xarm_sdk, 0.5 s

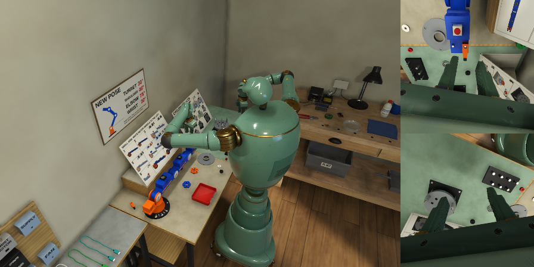R 437 -240 248, 1 1 -100, -89 45 0, 65. L 471 193 248, 9 -12 -99, 96 28 5, 31. Base. Camera -744 947 1354, 65 -45 -62, -57 -82 -1
right.set_servo_cartesian([436.7, -240.5, 247.8, 179.9, 0.8, -116.9])
right.set_gripper_position(502)
left.set_servo_cartesian([471.0, 192.8, 247.7, 177.1, 8.2, 106.2])
left.set_gripper_position(238)
base.move(0.0, 0.0, 0.0)

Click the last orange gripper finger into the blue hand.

right.set_servo_cartesian([436.2, -239.8, 248.1, 180.0, 0.7, -116.8])
left.set_servo_cartesian([414.2, 320.8, 264.8, 173.8, 5.0, 84.7])
base.move(0.0, -0.1, 0.0)
